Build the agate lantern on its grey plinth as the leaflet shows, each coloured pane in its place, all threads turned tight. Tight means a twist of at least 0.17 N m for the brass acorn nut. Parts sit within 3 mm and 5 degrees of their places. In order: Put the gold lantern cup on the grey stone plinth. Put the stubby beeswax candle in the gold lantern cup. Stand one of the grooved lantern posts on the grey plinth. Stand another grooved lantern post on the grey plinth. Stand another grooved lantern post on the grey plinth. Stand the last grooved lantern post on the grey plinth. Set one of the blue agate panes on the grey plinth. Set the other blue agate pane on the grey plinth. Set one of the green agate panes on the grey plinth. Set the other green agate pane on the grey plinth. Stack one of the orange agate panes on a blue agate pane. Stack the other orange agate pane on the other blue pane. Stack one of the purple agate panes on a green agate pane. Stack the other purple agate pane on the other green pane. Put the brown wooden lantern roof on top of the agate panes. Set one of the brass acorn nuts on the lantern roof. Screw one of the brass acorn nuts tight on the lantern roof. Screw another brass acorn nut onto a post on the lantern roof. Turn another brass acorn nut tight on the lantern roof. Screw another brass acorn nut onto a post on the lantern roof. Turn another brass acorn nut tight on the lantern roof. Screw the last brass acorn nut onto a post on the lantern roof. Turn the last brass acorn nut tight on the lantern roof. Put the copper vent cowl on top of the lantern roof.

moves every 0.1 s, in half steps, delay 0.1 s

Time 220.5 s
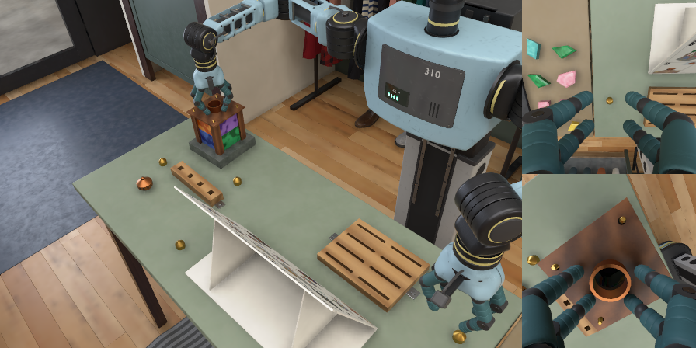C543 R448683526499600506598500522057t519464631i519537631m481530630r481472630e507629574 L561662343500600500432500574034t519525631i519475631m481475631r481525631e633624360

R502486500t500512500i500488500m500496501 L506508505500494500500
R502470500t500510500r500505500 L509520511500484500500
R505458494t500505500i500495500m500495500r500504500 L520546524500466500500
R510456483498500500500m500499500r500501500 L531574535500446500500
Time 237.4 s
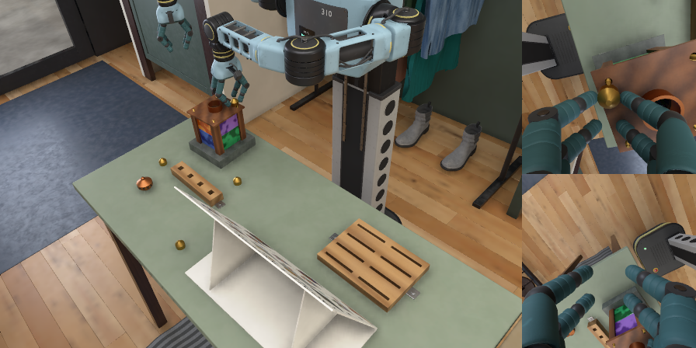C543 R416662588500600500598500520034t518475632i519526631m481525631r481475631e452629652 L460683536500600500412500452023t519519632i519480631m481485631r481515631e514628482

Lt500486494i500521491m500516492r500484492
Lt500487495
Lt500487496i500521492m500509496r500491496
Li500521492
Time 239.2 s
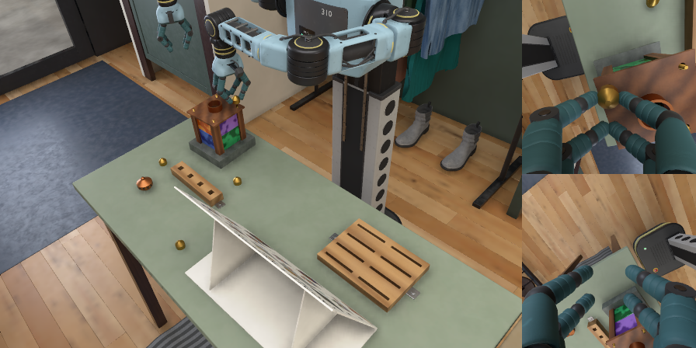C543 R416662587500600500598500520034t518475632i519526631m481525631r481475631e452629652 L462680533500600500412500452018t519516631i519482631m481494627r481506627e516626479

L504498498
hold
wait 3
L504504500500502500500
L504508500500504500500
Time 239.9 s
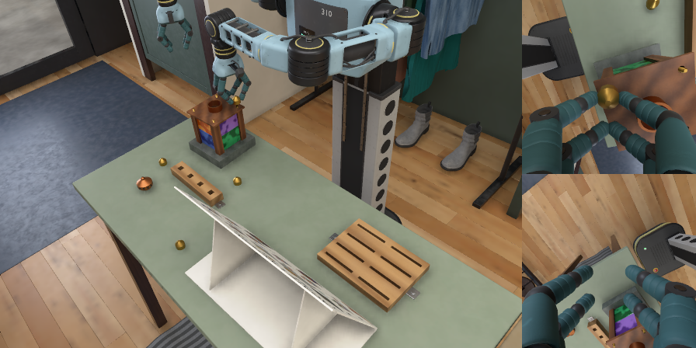C543 R416662587500600500598500520034t518475632i519526631m481525631r481475631e452629652 L462680533500600500412500452018t519516631i519482631m481494627r481506627e516626478

L504510500
L502510498
L502508498
L502508498
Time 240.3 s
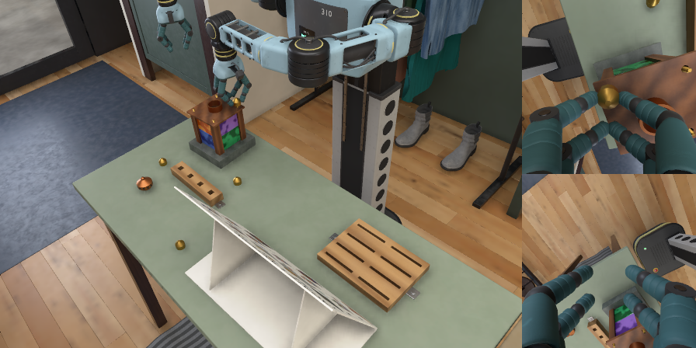C543 R416662588500600500598500520034t518475632i519526631m481525631r481475631e452629652 L462682533500600500411500454018t519516631i519482631m481494627r481506627e516627478

L504506500
L504506500
hold
hold
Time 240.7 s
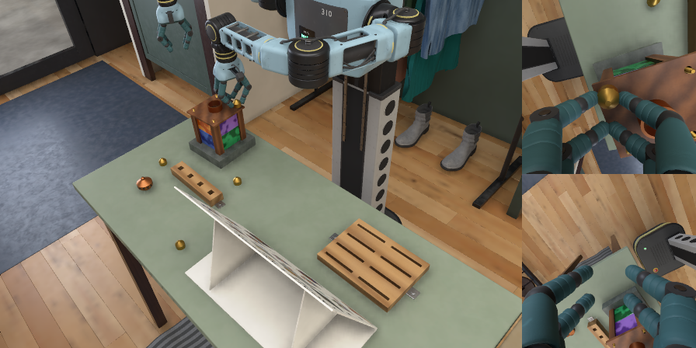C543 R416662588500600500598500520034t518475632i519526631m481525631r481475631e452629652 L462683533500600500411500454018t519516631i519482631m481494627r481506627e516628478

L510500501502546502500
L518500504504592502500
L524500502504626500500i500520492m500507497r500493497
L526500500502640500500
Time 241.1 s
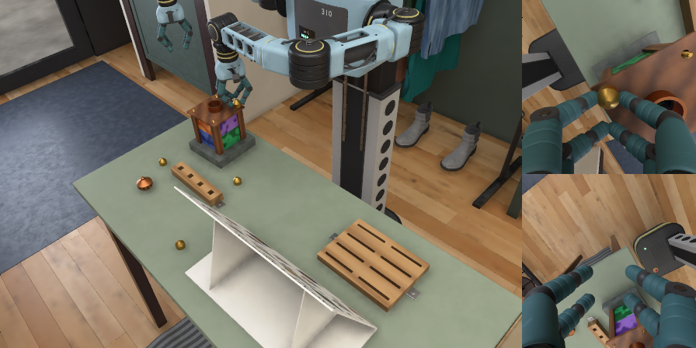C543 R416662588500600500598500520034t518475632i519526631m481525631r481475631e452629652 L463683533500600501402500481018t519516631i519482631m481494627r481506627e516628477

L524500496502644500500
L523500492500646500500
L521500488500648500500t500488496i500519492m500506497r500494497
L520500484500648500500
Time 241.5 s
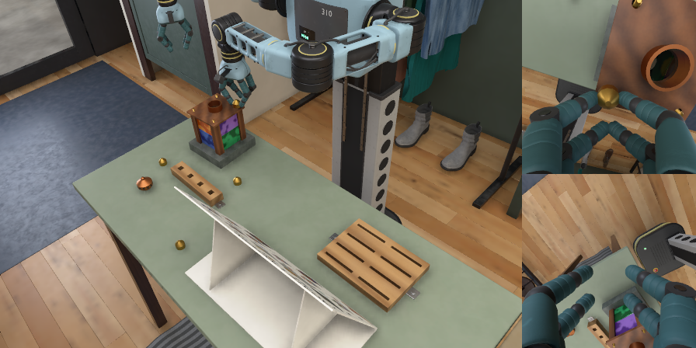C543 R417662588500600500598500520034t518475632i519526631m481525631r481475631e452629652 L467683533501600501418500557018t519516631i519482631m481494627r481506627e518629475

L516500481500648500500t500489496
L512500479500648500500
L508500479500648500500
L502500478500648500500
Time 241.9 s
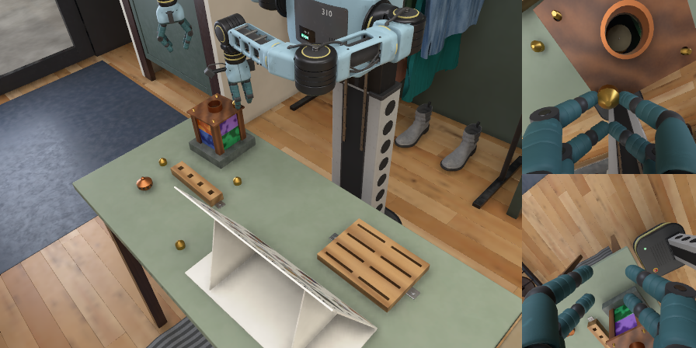C543 R417662587500600500598500520034t518475632i519526631m481525631r481475631e452629652 L469683530501600500486500599018t519517631i519482631m481494627r481506627e519629473

L498500478500646498500
L494500479500646500500
L490500481500648500500
L487502485500648500500
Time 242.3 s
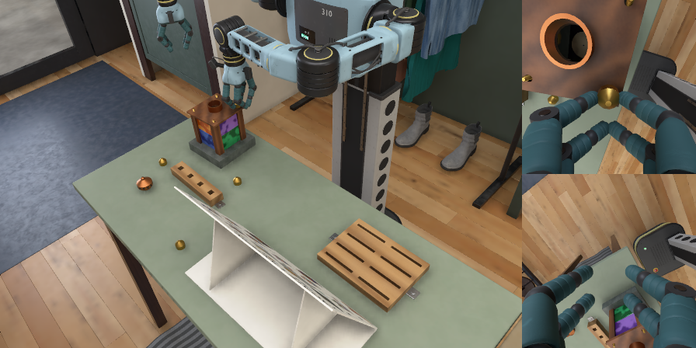C543 R416662587500600500598500520034t518475632i519526631m481525631r481475631e452629652 L468683526501600499562500578018t519517631i519482631m481494627r481506627e520629471

L483500488500648500500
L481500492500648500500
L480500496500648500500
L482500500500640502500
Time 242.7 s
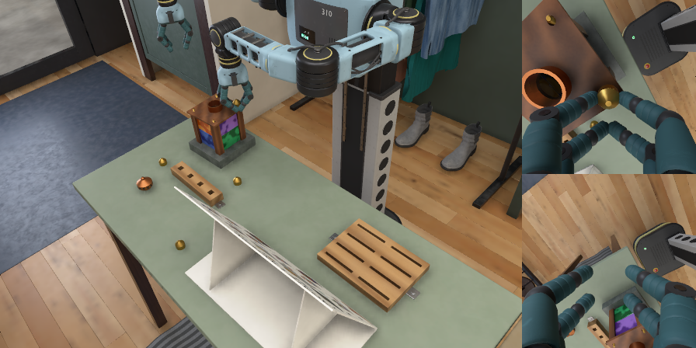C543 R416662588500600500598500520034t518475632i519526631m481525631r481475631e452629652 L465683524500600499600500508018t519517631i519482631m481494627r481506627e520629471

L488500501500602502500
L496500502500550502500t500491497i500514495m500505498r500495498
L506500499498476500500t500497499i500505498m500502499r500498499
L516500497498412500500t500501500i500499500m500499500r500501500
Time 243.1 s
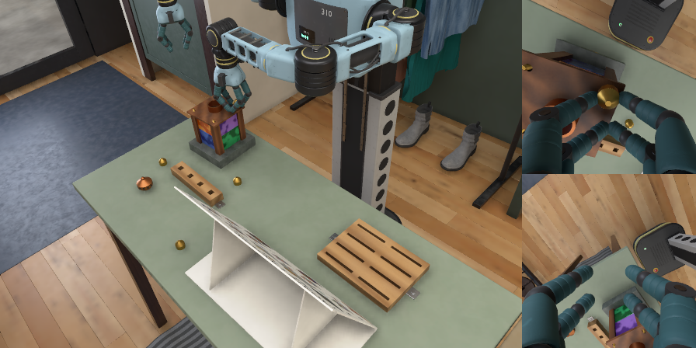C543 R416662588500600500598500520034t518475632i519526631m481525631r481475631e452629652 L463683524499600499591500458019t519517631i519482631m481494627r481506628e519629472

L522500500500368500500t500503500i500497500m500497500r500503500
L526498502500348500500t500505500i500495500m500495500r500505500
L526498506500342500500i500496500m500496500r500504500
L525498510500340500500
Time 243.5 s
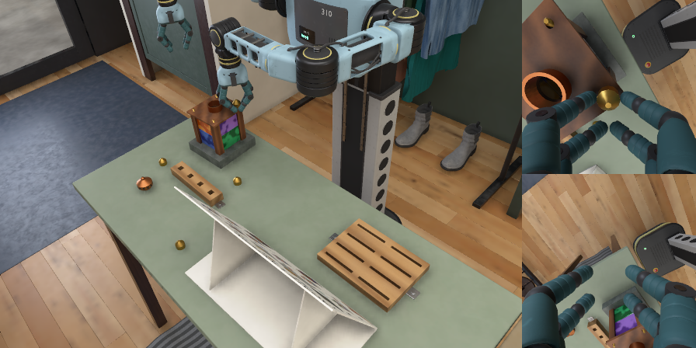C543 R416662587500600500598500520034t518475632i519526631m481525631r481475631e452629652 L466683525500600498597500526026t518521631i519478631m481490628r481510628e520629472

L521500516500340500500i500501500m500493502r500507502
L518500520500340500500m500492503r500508503
L512498521500340500500m500492503r500508503
L508498523500340500500m500494502r500506502
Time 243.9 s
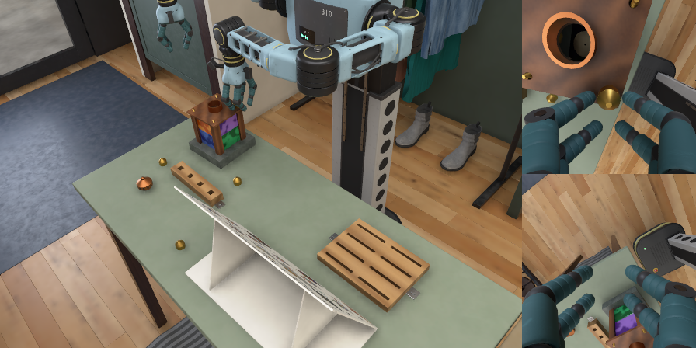C543 R416662588500600500598500520034t518475632i519526631m481525631r481475631e452629652 L468683527501600499541500591028t518522631i519478631m481484630r481516630e520629471

L502498524500338500500
L498500524500338500500
L492500521500338500500r500502500e488506517
L488500519500340500500m500499500
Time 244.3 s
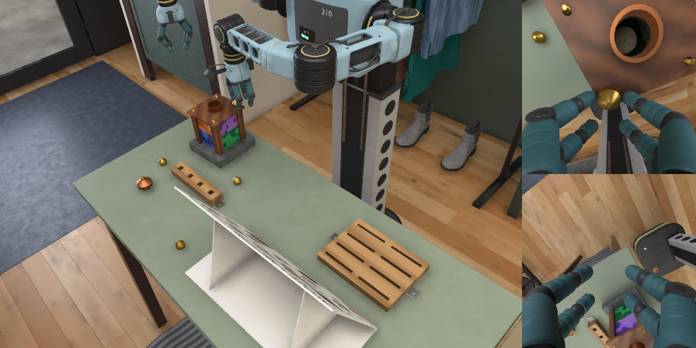C543 R416662588500600500598500520034t518475632i519526631m481525631r481475631e452629652 L468683531502600501445500583028t518522631i519478631m481479631r481521631e518629474

L485500515500340500500
L481500510500340500500
L480500504500340500500
L480498500500348502500
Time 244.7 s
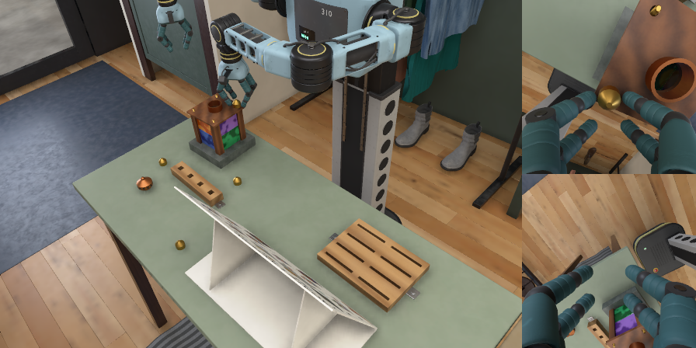C543 R416662588500600500598500520034t518475632i519526631m481525631r481475631e452629652 L465683533501600502402500520028t518522631i519478631m481479631r481522631e517629476

L486498499500388502500
hold
L500500500500474500500
hold
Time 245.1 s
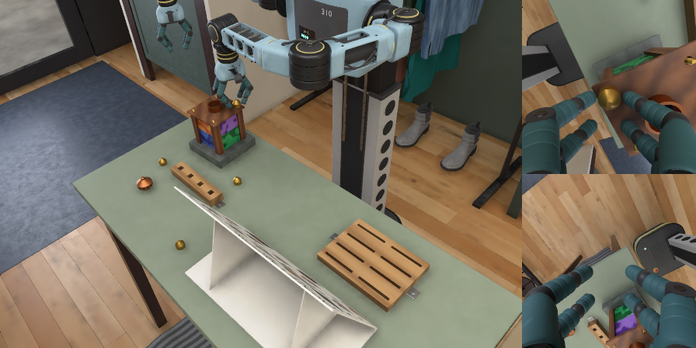C543 R416662587500600500598500520034t518475632i519526631m481525631r481475631e452629652 L463683533499600502407500463028t518522631i519478631m481479631r481522631e516628477

hold
hold
Lt500495500i500505500m500505500r500495500
hold
Lt500495500i500505500r500495500
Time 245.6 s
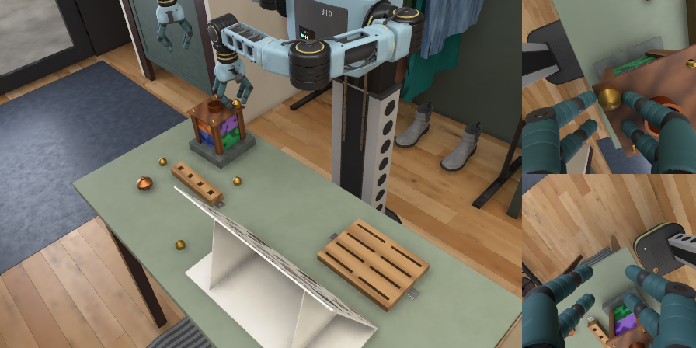C543 R416662588500600500598500520034t518475632i519526631m481525631r481475631e452629652 L463683533499600502408500461026t518521631i519479631m481479631r481521631e516628477

Lt500499500i500501500r500498500
Lt500494498i500508497m500507497r500493497
Lt500489496i500516494m500514494r500486494
L504498498500508500500t500485494i500522491m500519492r500481492
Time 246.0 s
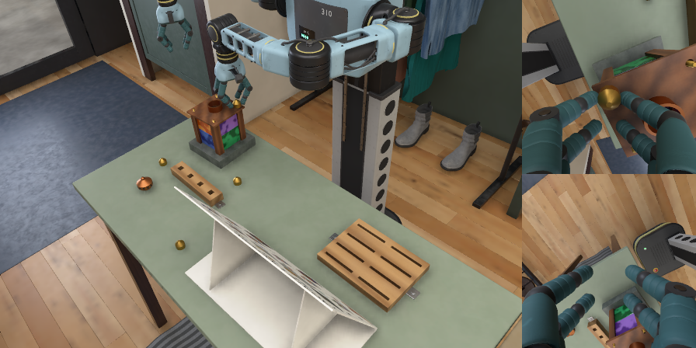C543 R416662588500600500598500520034t518475632i519526631m481525631r481475631e452629652 L463683533499600502408500461020t518518631i519482631m481486630r481514630e516628477

L512498501500550500500i500521491
L518498502500598500500t500485495i500522491
L524498500500634500500
L526498496500650500500
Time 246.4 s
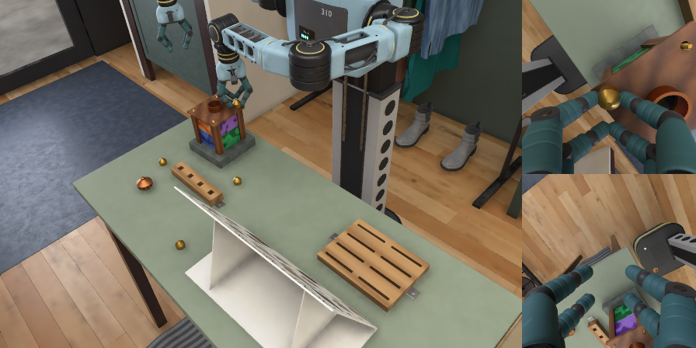C543 R416662588500600500598500520034t518475632i519526631m481525631r481475631e452629652 L464683533500600502400500492018t519517631i519483631m481494627r481506627e517628477

L527498492500656500500
L523498486500660500500
L520498482500660500500
L516498479500662500500t500487495i500521491m500508496r500492496
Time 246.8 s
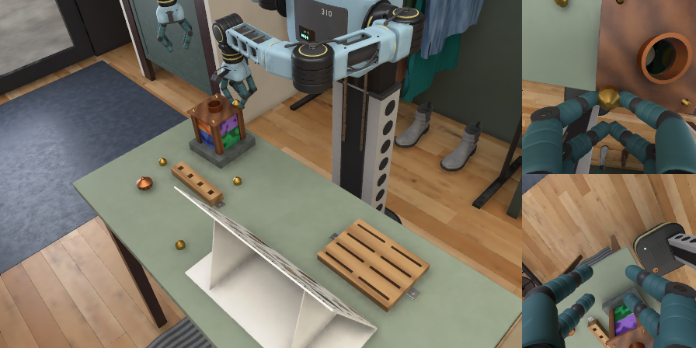C543 R416662588500600500598500520034t518475632i519526631m481525631r481475631e452629652 L468683532501600501429500571018t519516631i519483631m481494627r481506627e518629474

L510498477500660500500
L506498476500660500500
L500498476500660500500
L496498478500662500500
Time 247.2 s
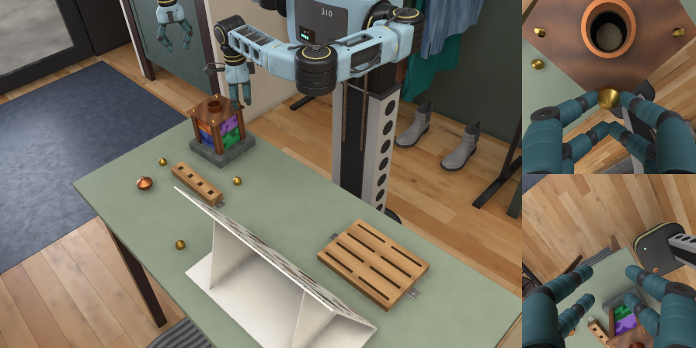C543 R416662587500600500598500520034t518475632i519526631m481525631r481475631e452629652 L469683528502600499510500599018t519517631i519483631m481494627r481506627e519629472

L490498479500662500500
L487498483500660500500
L483498486500660500500
L481498492500660500500
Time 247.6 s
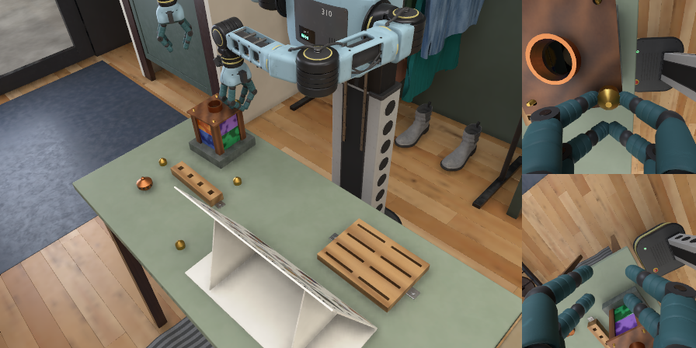C543 R416662587500600500598500520034t518475632i519526631m481525631r481475631e452629652 L466683525501600498589500545018t519517631i519483631m481494627r481506627e520629471

L478498498500662500500
L480498502500654500500
L486498503500612500500
L496498502500556500500t500491497i500516494m500506498r500494498
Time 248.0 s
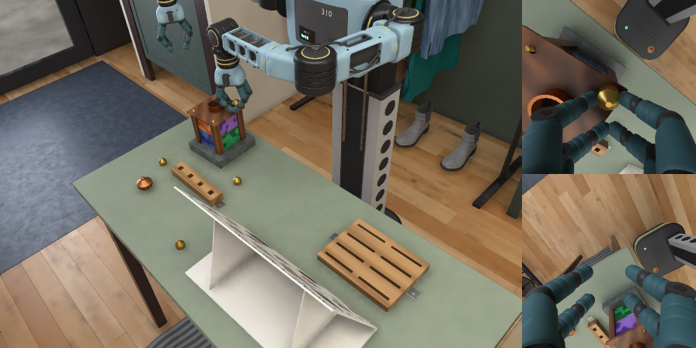C543 R416662587500600500598500520034t518475632i519526631m481525631r481475631e452629652 L463683524500600498596500471018t519517631i519483631m481494627r481506627e519629473

L508498499500476500500t500497499i500505498m500502499r500498499
L518498496500412502500t500501500i500499500m500499500r500501500
L524498498500368502500t500503500i500497500m500497500r500503500
L526498500500348500500t500505500i500496500m500496500r500504500
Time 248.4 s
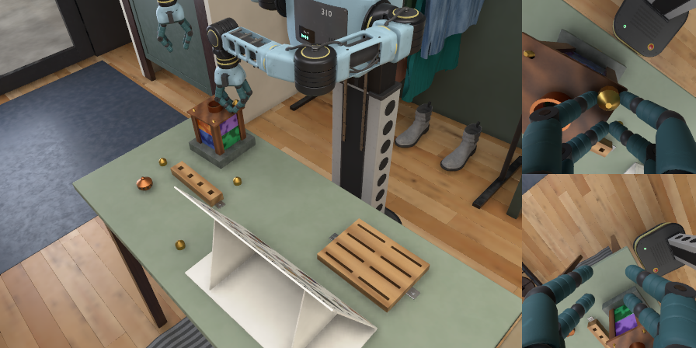C543 R416662587500600500598500520034t518475632i519526631m481525631r481475631e452629652 L464683524500600498600500493022t518518631i519481631m481493627r481508627e519629472

L526498506502342500500
L523498510500340500500t500501500
L521498516500340500500i500500499m500494502r500506502
L518498520500340500500i500501500m500492503r500508503
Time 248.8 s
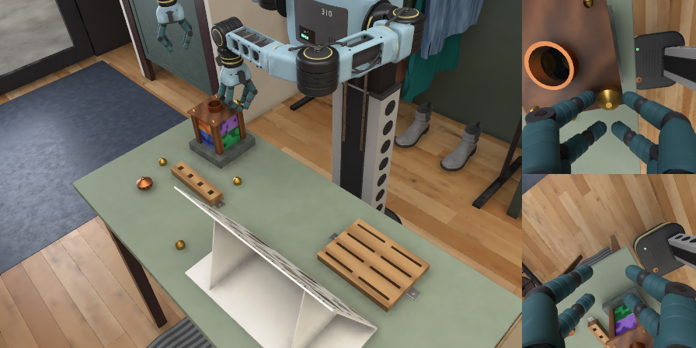C543 R416662587500600500598500520034t518475632i519526631m481525631r481475631e452629652 L467683525501600499576500565028t518522631i519478631m481490627r481511628e520629471

L514500521500340500500m500491503r500509503
L510500523500340500500m500493502
L502500524500338500500m500495501r500504501
L498498524500338500500t500501500r500503501e488504517
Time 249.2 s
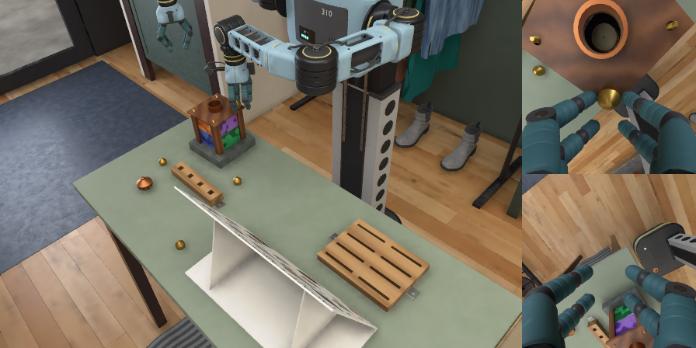C543 R416662588500600500598500520034t518475632i519526631m481525631r481475631e452629652 L469683529502600500498500600026t518521631i519479631m481481630r481519630e520629472

L492498521500340500500e488504517
L488498519500340500500e491504515
L483500515500340500500
L481502510500340500500
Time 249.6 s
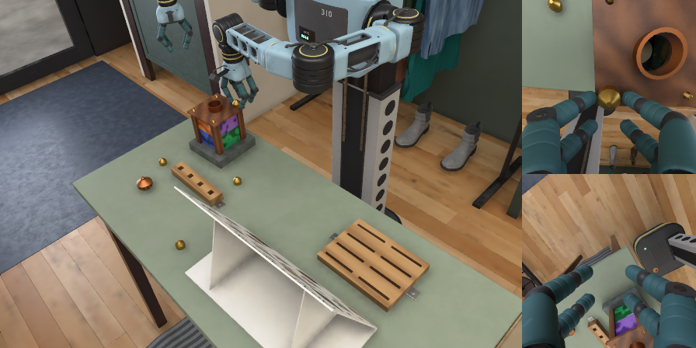C543 R416662588500600500598500520034t518475632i519526631m481525631r481475631e452629651 L467683532501600501420500561027t518522631i519479631m481479631r481521631e518629474

L480500504500340502500
L480500500500348502500
L486498499500388500500
L494498499500436500500
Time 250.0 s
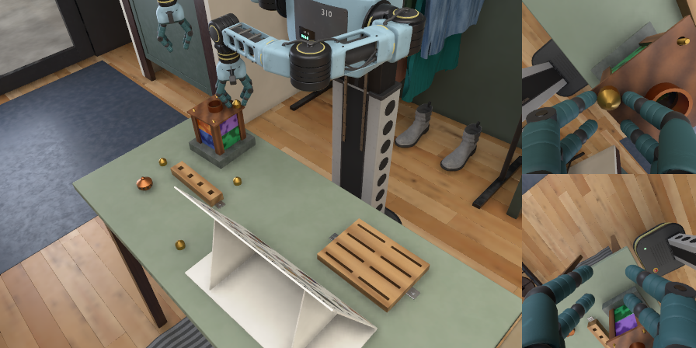C543 R416662588500600500598500520034t518475632i519526631m481525631r481475631e452629651 L463683533500600502402500479027t518522631i519479631m481479631r481521631e517628476

hold
L502500498
hold
hold
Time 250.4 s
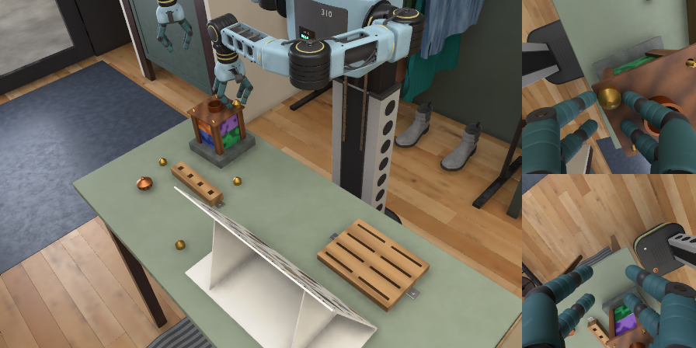C543 R416662588500600500598500520034t518475632i519526631m481525631r481475631e452629651 L463683533499600502408500461027t518522631i519479631m481479631r481521631e516628477

Lt500495500i500505500m500504500r500495500
hold
Lt500495500i500505500m500504500r500494500
Lt500499500i500501500m500504501r500496500
Lt500496498i500506498m500503499r500495498
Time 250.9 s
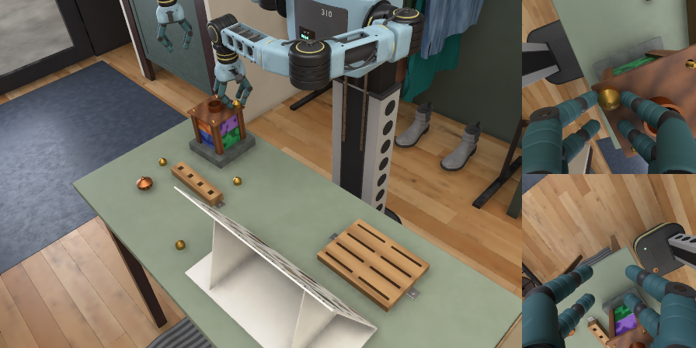C543 R416662588500600500598500520034t518475632i519526631m481525631r481475631e452629651 L463683533499600502408500461021t518519631i519481632m481482631r481517631e516628477

Lt500491497i500514495m500511496r500489495
Lt500486495i500521491m500517492r500482492
Lt500486494i500522490m500516492r500484492
L504498500500508500500t500485494i500523490m500512494r500488494
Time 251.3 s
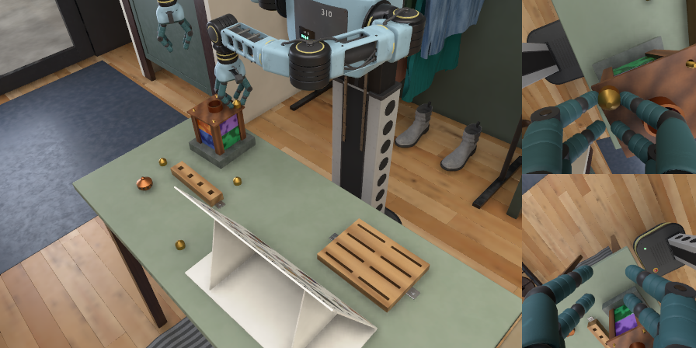C543 R416662588500600500598500520034t518475632i519526631m481525631r481475631e452629651 L463683533499600502408500461018t518517631i519483631m481491628r481507628e516628477

L512498501500550500500r500491495
L520498502500598500500t500486495m500509496r500491496
L524498500500634500500
L526498496500652500500
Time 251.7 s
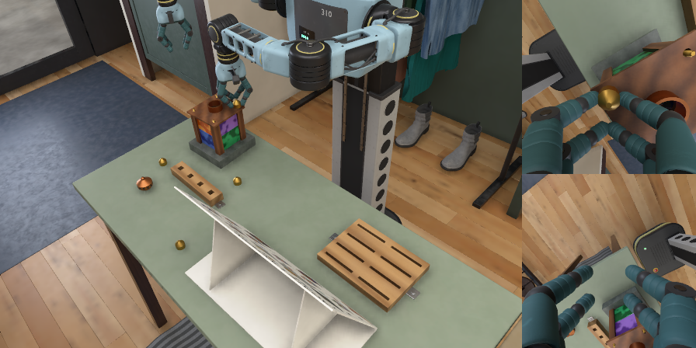C543 R416662588500600500598500520034t518475632i519526631m481525631r481475631e452629651 L464683533500600502402500482018t518517631i519483631m481493627r481505627e517628477

L525498492500658500500
L523498486500660500500
L520498482500660500500
L516498479500660500500
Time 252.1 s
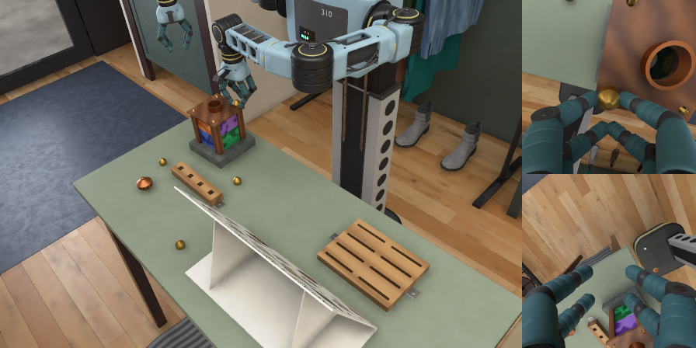C543 R416662588500600500598500520034t518475632i519526631m481525631r481475631e452629651 L467683532501600501422500562018t519517631i519483631m481493627r481505627e518629475

L512498477500660500500
L506498476502660500500
L500498476502660500500
L496498478500660500500
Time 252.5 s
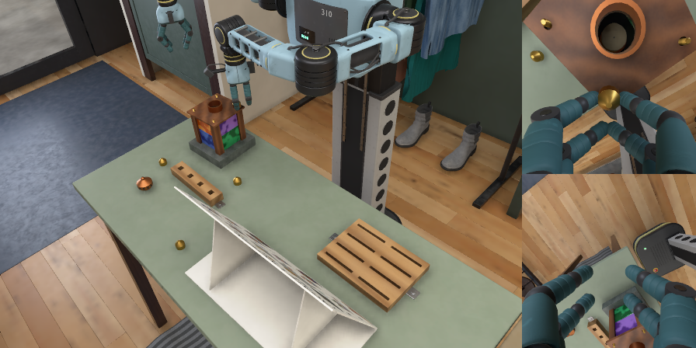C543 R416662587500600500598500520034t518475632i519526631m481525631r481475631e452629651 L469683529502600500499500600018t519517631i519483631m481493627r481505627e520629472

L490498479500660500500
L487498483500662500500
L483498488500662500500
L481498492500662502500
